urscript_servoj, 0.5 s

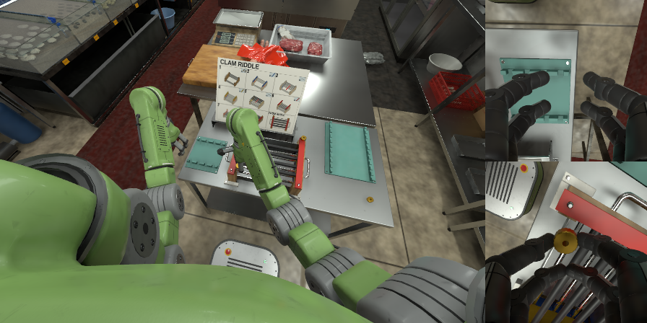R joints -39 12 36 69 108 161 119, 447 97 143, -1 -1 -100, 88 48 -1, 19, tips 18 -17 147, 18 17 147, -18 6 143, -18 -7 143. L joints 27 -18 78 53 119 149 1, 444 386 167, 0 0 -100, 1 100 0, 34, tips 18 25 147, 18 -25 146, -18 -25 147, -18 25 147. Torso joints 765. Base. Head 13 60. Camera 99 18 787, 49 11 -87, 23 -97 0
servoj([-0.6793, 0.2015, 0.6238, 1.2101, 1.8906, 2.8082, 2.0684]) # right
rq_move(217) # right
set_thumb([0.018, -0.017, 0.147]) # right
set_index([0.018, 0.017, 0.147]) # right
set_middle([-0.018, 0.006, 0.143]) # right
set_ring([-0.018, -0.007, 0.143]) # right
servoj([0.4777, -0.3127, 1.3636, 0.9296, 2.0704, 2.6074, 0.0106]) # left
rq_move(185) # left
set_thumb([0.018, 0.025, 0.147]) # left
set_index([0.018, -0.025, 0.146]) # left
set_middle([-0.018, -0.025, 0.147]) # left
set_ring([-0.018, 0.025, 0.147]) # left
set_torso([0.765])
set_base([0.000, 0.000, 0.0000])
set_head([0.2285, 1.0452])

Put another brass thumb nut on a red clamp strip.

servoj([-0.7078, 0.2625, 0.5281, 1.2400, 1.9479, 2.7509, 2.1411]) # right
rq_move(248) # right
set_thumb([0.018, -0.007, 0.142]) # right
set_index([0.018, 0.002, 0.141]) # right
set_middle([-0.018, 0.003, 0.141]) # right
set_ring([-0.018, -0.003, 0.141]) # right
servoj([0.4781, -0.3127, 1.3641, 0.9287, 2.0708, 2.6085, 0.0097]) # left
set_index([0.018, -0.026, 0.146]) # left
set_ring([-0.018, 0.026, 0.147]) # left
set_base([0.000, 0.000, -0.0003])
set_head([0.2261, 1.0423])
